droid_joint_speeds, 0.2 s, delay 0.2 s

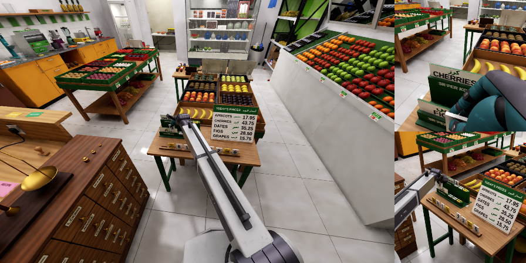R joints -23 89 197 9 -41 37, 795 381 188, 6 56 -82, 99 -11 0, 1, tips 15 39 122, 24 54 121, 6 55 122, -8 29 66, -17 31 58. Torso joints 653. Base. Camera 37 173 838, 73 1 -68, 2 -100 0

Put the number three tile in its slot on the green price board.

[0.29, 0.05, 0.088, 0.29, -0.12, -0.39, 1.00, 0.000, 0.000, 0.000, 0.000, 0.000, 0.000, 0.000, 0.000, 0.000, 0.000, 0.000, 0.000, 0.000, 0.000, 0.000, 0.000, 0.000, 0.000, 0.00]
